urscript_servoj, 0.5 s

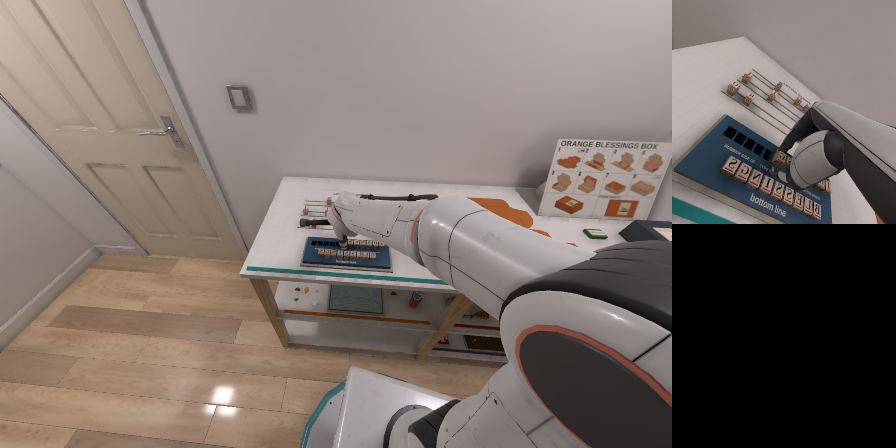R joints -37 2 123 -51 31 54, 523 287 48, 3 -1 -100, 99 16 3, 6, tips 22 47 176, 22 84 178, 9 64 89, -14 61 80, -31 59 72. Torso joints 363. Base. Camera 20 179 633, 69 19 -70, 27 -96 0
servoj([-0.6476, 0.0272, 2.1478, -0.8845, 0.5385, 0.9407])
rq_move(244)
set_thumb([0.022, 0.047, 0.176])
set_index([0.022, 0.084, 0.178])
set_middle([0.009, 0.064, 0.089])
set_ring([-0.014, 0.061, 0.080])
set_little([-0.031, 0.059, 0.072])
set_torso([0.363])
set_base([0.000, 0.000, 0.0000])

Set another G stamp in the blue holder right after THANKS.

servoj([-0.6519, 0.0282, 2.1438, -0.8906, 0.5510, 0.9478])
rq_move(239)
set_thumb([0.022, 0.045, 0.176])
set_index([0.022, 0.086, 0.178])
set_middle([0.009, 0.065, 0.089])
set_ring([-0.015, 0.061, 0.079])
set_little([-0.030, 0.059, 0.073])
